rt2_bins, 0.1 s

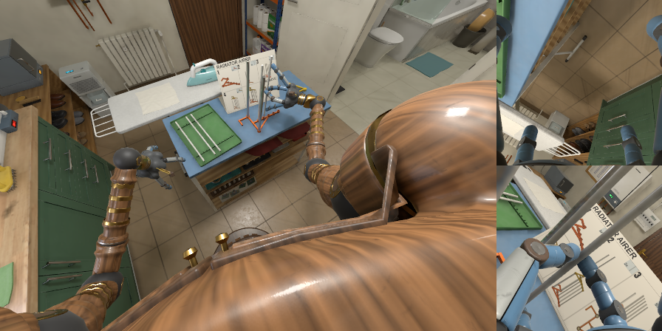R 798 -473 227, 73 69 -1, 69 -73 0, 2, tips 0 -12 177, 142 0 161, 0 10 177, -136 1 166. L 640 210 100, 38 -7 -92, -92 2 -38, 195, tips 0 110 179, 110 0 179, 0 -110 179, -110 0 179. Base. Camera 95 -28 854, 43 -20 -88, -42 -91 0

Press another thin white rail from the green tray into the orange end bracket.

0 129 129 126 128 128 128 255 128 128 128 128 128 128 128 128 128 128 128 128 128 128 128 128 128 128 0 128 128 128 128 128 128 128 128 128 128 128 128 128 128 128
